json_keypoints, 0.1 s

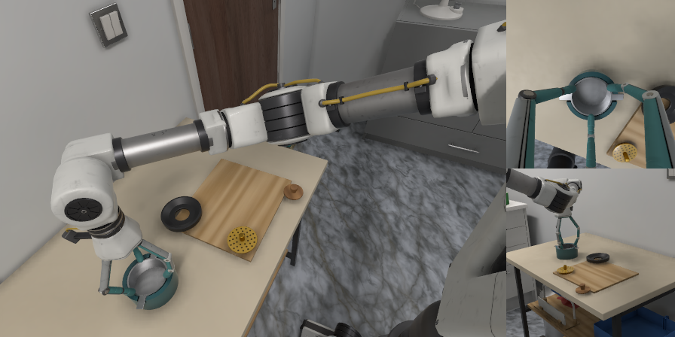R 534 148 65, 0 0 -100, 8 -100 0, 73, tips 0 -40 198, 38 22 199, -38 23 199. Camera 157 227 680, 42 -56 -72, -83 -56 -5
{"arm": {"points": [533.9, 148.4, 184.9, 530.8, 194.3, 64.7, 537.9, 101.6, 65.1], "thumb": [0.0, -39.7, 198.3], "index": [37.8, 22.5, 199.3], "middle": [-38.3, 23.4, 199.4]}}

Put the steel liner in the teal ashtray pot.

{"arm": {"points": [534.1, 148.6, 185.3, 531.1, 193.8, 65.2, 538.1, 102.8, 65.4], "thumb": [0.0, -43.9, 199.5], "index": [37.8, 21.3, 199.3], "middle": [-37.3, 22.2, 199.5]}}
